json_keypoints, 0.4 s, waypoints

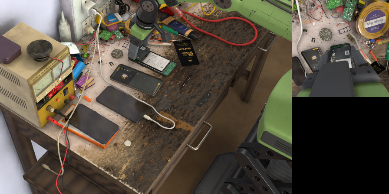R 598 39 791, 17 1 -98, 5 -100 -1, 66. Camera 51 882 1759, 33 -54 -77, -83 -56 4
{"arm": {"points": [577.7, 36.7, 909.4, 596.3, 81.5, 791.5, 600.5, -4.5, 790.9]}}

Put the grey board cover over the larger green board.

{"arm": {"points": [579.4, 36.7, 907.8, 598.4, 79.1, 790.0, 602.5, -2.1, 789.4]}}
